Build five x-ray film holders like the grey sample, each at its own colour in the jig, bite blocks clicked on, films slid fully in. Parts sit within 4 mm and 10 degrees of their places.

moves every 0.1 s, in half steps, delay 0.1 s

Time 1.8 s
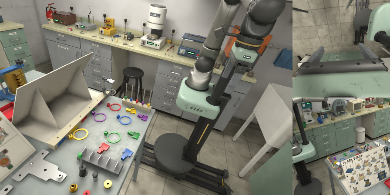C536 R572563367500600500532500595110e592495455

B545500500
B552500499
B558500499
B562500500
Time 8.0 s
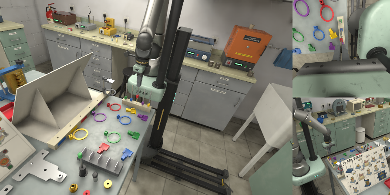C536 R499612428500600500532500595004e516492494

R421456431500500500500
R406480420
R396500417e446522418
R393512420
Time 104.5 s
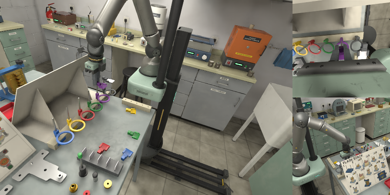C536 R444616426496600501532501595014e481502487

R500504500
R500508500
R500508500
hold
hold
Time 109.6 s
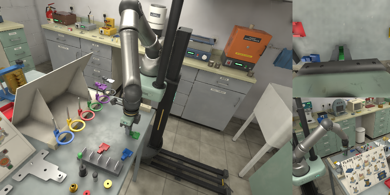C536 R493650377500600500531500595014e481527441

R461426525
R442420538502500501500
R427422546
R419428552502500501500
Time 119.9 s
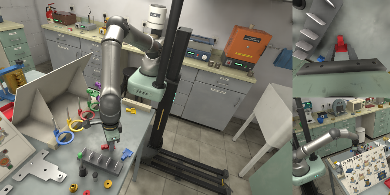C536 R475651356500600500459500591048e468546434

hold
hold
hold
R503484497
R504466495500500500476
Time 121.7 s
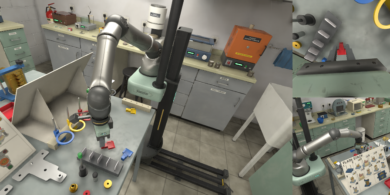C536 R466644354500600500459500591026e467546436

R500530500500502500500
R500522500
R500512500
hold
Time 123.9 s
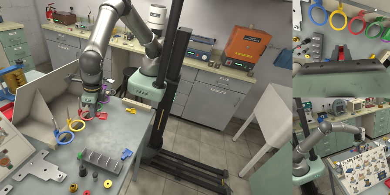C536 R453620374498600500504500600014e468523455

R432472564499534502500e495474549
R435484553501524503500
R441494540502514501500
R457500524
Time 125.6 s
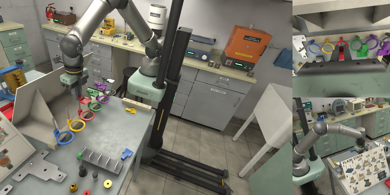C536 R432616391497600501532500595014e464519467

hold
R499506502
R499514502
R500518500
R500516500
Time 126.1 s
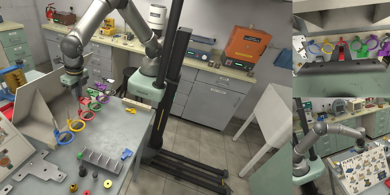C536 R432618391497600501532500595014e463519467

R499520502500500500500
R499524502
hold
R500520500
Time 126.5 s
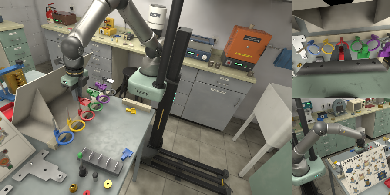C536 R432618391496600500532501595014e463520466

R500514500
R499504502
R501496503
R502490501
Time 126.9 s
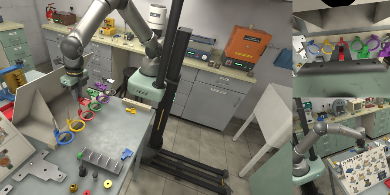C536 R432618391497600501532501595014e463520466

hold
R500496500
hold
hold
hold
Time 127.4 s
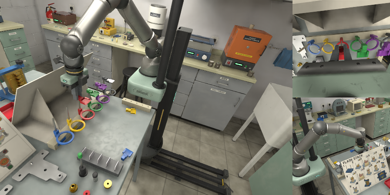C536 R432617391497600501532500595014e464519467

R500504500
R500506500
R500506500
R500504500
hold
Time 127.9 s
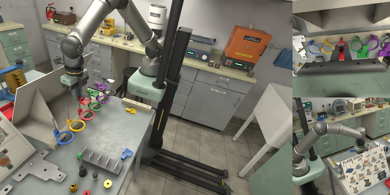C536 R432618391497600501532500595014e464519467

R500502500500500500513
hold
R500500500
hold
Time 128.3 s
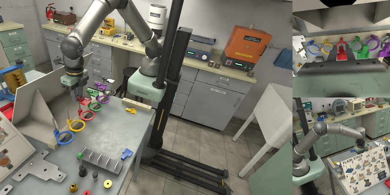C536 R432618391497600501532500595027e464519466

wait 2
R500484500
R502464501
R507436504500498500500
R513416506500496500500
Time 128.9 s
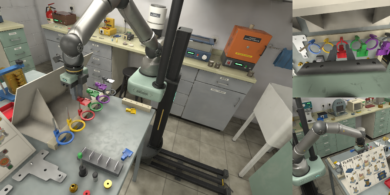C536 R432614391497600501532500595027e465518467

R527414513500494500500e528464532
R544430520501492498500
R559468531501490498500
R574504538501490498500
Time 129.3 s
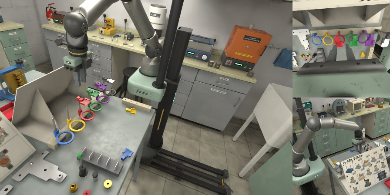C536 R438597394497600500528501596027e472510474

R581538542501488498500
R584562541501484498500
R580578540501484498500
R576584538499484497500
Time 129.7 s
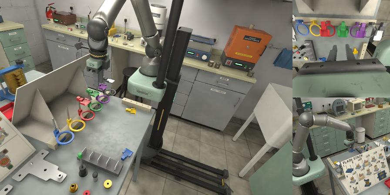C536 R456603403498600500518500598027e480503480

R572586537499486497500
R571588535501486498500
R567590534501488498500
R563586532501490498500
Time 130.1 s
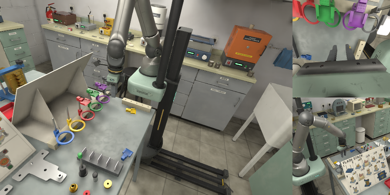C536 R472623411499600500507500600027e482503478

R554574527
R542560521500496500500e494518465
R529540515
R518524510
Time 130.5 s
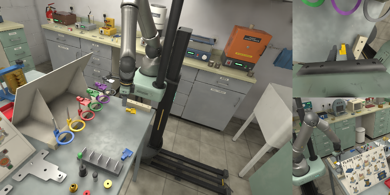C536 R484640417500600500501500600027e481507469

hold
R502502501
hold
hold
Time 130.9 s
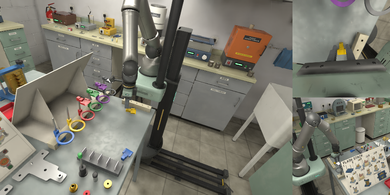C536 R487643418500600500501500600027e481508467

R498514499
R498528499
R501532498
R501530498
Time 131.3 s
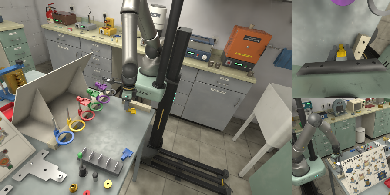C536 R486647418500600500501500600027e480510464

R500520500
R500510500
R500504500
R500502500
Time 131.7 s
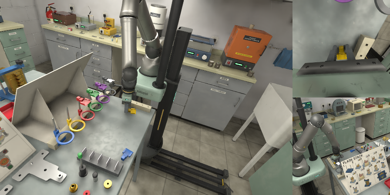C536 R486651418500600500501500600027e480512460

hold
R499500502500500500474
R500500500
hold
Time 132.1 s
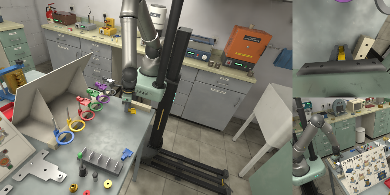C536 R486651418500600500501500600013e480512460

hold
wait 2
R500484500
R497464497500502500500
R488436486
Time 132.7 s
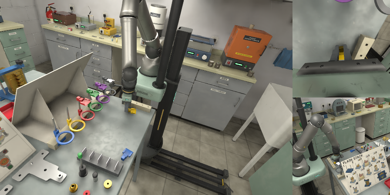C536 R486650418500600500501500600014e480511461

R476416469500504500500
R461412450500508500500
R449420434500512500500
R437430421502514501500e480510498
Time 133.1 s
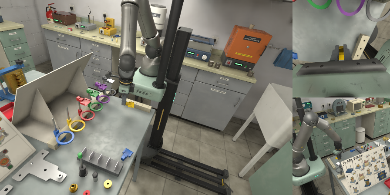C536 R481633411499600499505501600014e481506471

R430442417501516503500e470522482
R423452417499518502500
R419460418499518502500
R411468422499516502500
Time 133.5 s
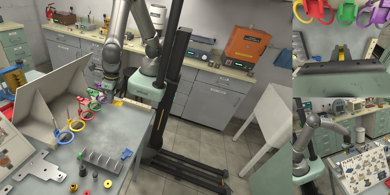C536 R466619394499600500517500599014e476510468

R406474425499514502500
R401482433499514502500
R400490446501512504500
R408498467
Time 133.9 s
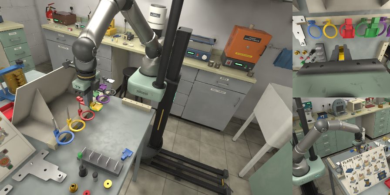C536 R445613378498600501529500596014e468521458

R423502486499504502500
R444504499
R465506504
hold
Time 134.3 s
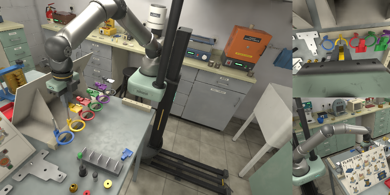C536 R428613373497600502533499595014e462529453

R497500501
hold
R500500500
hold
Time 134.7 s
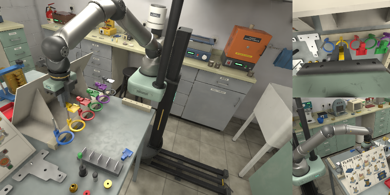C536 R426613374497600501532500595014e462530454

R501504498
R501508498
R500512500
R500514500
R500510500
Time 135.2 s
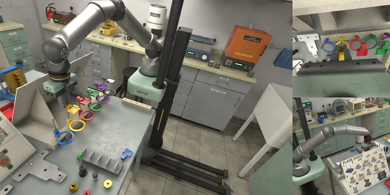C536 R426615374497600501532500595014e461531453

hold
hold
R499506502498500499500e492502506
R499512502e490504505
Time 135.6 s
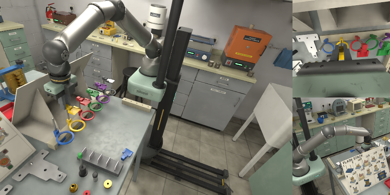C536 R426616374497600501532500595014e461531453

R498516499
R498516499
R499520502
R499522502
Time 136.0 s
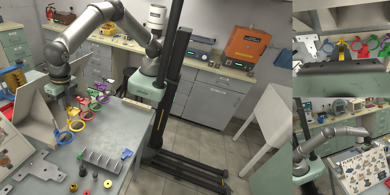C536 R426618374497600500532501595014e460532453

R499522502
R500520500
R500514500
R500504500
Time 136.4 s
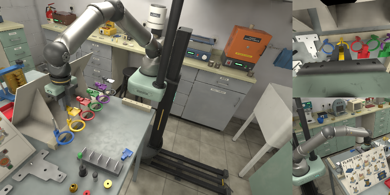C536 R426618374496600500532501595014e460532453

R499496502
R499490502
R500490500
hold
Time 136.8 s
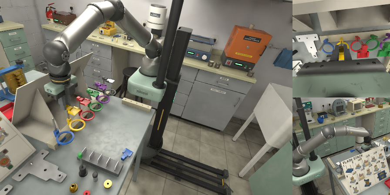C536 R426617374497600500532501595014e460531454

hold
hold
R500502500
R500506500
R500506500
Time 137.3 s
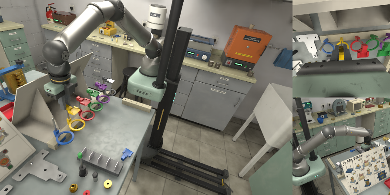C536 R426617374497600501532500595014e460531454

R500504500
hold
R500502500500500500513
hold
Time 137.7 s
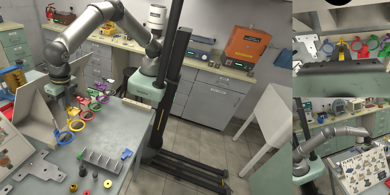C536 R426618374497600501532501595014e460531454

hold
hold
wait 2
R505484497500498500500
R517468493500494500500
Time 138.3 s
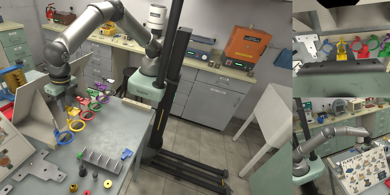C536 R426618374497600501532500595027e460532453

R547464477500484500500
R575470463500472500500
R590490455500460500500
R592508453501448498500e516508476
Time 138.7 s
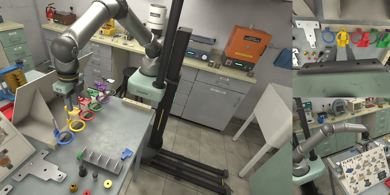C536 R438611368497600500516501599027e464528452

R590522455501440498500e509518471
R585528457501436498500e510522469
R582534459501434498500e512526468
R579540462501434498500e509532465
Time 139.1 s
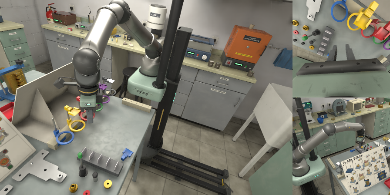C536 R458616358498600499470500595027e468531446

R577546461501436498500
R575552463501438498500
R575560463500442500500
R575564463500448500500
